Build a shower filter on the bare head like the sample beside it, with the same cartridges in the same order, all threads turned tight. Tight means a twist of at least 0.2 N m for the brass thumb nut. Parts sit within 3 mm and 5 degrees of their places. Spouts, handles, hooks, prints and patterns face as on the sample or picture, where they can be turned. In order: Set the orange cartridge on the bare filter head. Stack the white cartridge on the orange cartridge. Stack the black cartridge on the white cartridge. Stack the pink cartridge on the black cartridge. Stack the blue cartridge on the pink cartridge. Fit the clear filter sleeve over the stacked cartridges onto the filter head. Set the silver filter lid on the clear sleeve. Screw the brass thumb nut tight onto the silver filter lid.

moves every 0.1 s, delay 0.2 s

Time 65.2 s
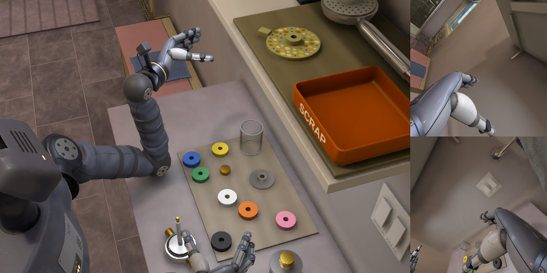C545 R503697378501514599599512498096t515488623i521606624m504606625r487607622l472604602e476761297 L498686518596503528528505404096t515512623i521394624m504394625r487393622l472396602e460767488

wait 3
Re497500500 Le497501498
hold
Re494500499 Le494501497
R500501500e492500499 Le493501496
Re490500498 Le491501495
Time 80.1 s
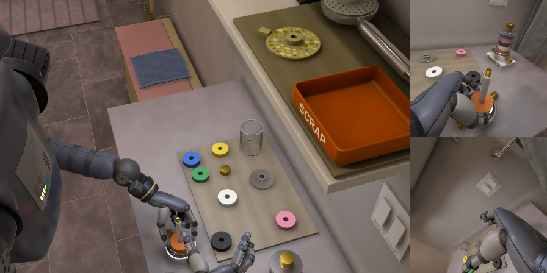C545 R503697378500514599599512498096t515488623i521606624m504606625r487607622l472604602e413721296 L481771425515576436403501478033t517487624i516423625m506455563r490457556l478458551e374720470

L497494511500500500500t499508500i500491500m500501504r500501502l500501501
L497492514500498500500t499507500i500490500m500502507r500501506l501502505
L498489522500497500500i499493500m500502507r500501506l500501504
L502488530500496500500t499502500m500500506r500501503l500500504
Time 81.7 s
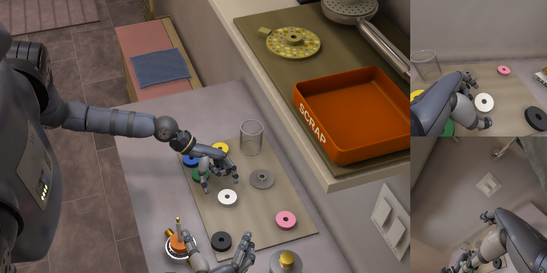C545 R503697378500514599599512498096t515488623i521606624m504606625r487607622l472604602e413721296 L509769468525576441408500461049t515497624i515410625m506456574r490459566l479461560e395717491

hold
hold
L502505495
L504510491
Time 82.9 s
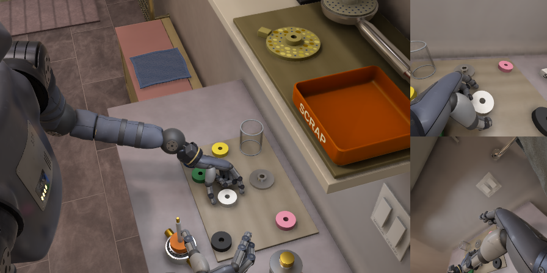C545 R503697378500514599599512498096t515488623i521606624m504606625r487607622l472604602e413721296 L513778465526577441408500460049t515497624i515410625m506456574r490459566l479461560e401720487

Lt500488500i500512500
Lt500488500i500512500
Lt500490500i500506500
Lt500497500i500503500
Lt501493499i501509499m500500498r500500498l500500498
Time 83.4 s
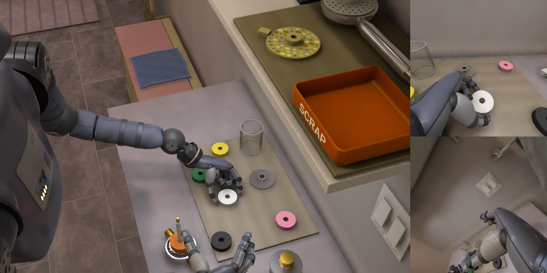C545 R503697378500514599599512498096t515488623i521606624m504606625r487607622l472604602e413721296 L513778465526577441408500460038t515490624i515418625m506456574r490459566l479461560e401720487

Lt501488498i501515498m500500497r500500497
Li501514498m500500497r500500497l501500497
L500499500t501485498i502515498m500500497r500500497
L500492500i502515498m500500497r500500497l501499497
L498483499m500500497r500500497
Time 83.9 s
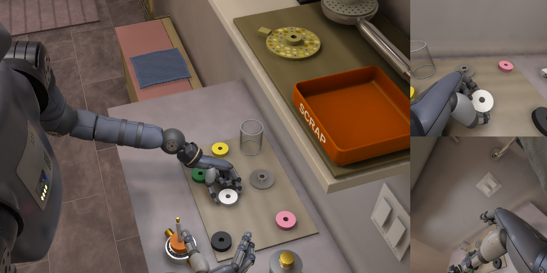C545 R503697378500514599599512498096t515488623i521606624m504606625r487607622l472604602e413721296 L513778465526577441408500460032t515486624i515422625m506456571r490460563l479461557e401720487

L491474493m500500497r500500497l500500498
L482469486m500500497r500499497l500500498
L473469479
L468470474500501500500m500500497r500499498l500499498
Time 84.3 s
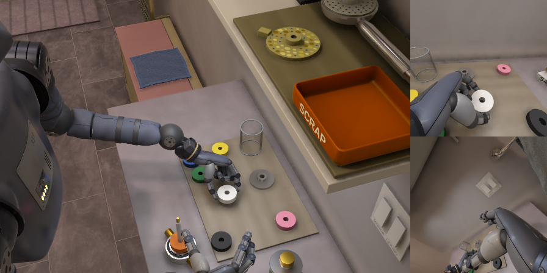C545 R503697378500514599599512498096t515488623i521606624m504606625r487607622l472604602e413721296 L511771463526577441408500460032t515486624i515422625m506456567r490460560l479460554e397720487

L467472472
L467473473
L467473473499501500500m500499499r499499499l500499499
L467473473
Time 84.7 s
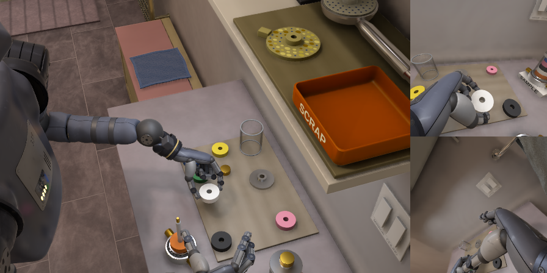C545 R503697378500514599599512498096t515488623i521606624m504606625r487607622l472604602e413721296 L499759455526577442408500460032t515486624i515422625m506456564r490459557l479460552e383720481

L468474474
L471476477500501500500
L479482482
L486488488
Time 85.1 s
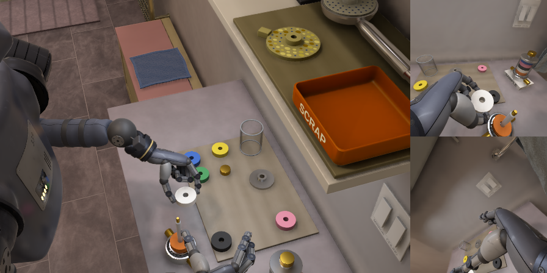C545 R503697378500514599599512498096t515488623i521606624m504606625r487607622l472604602e413721296 L483746442525577441408500461032t515486624i515422625m506455563r490458556l478459551e368716473

L493495495
L499499499
hold
hold
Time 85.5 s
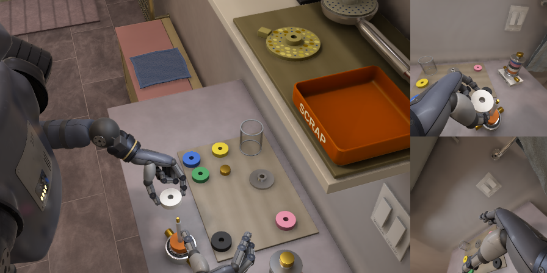C545 R503697378500514599599512498096t515488623i521606624m504606625r487607622l472604602e413721296 L476740436525577441408500461032t515486624i515422625m506455563r490458556l478458551e362714469

L503500492
L507500483
L509500476
L510501475e513511483
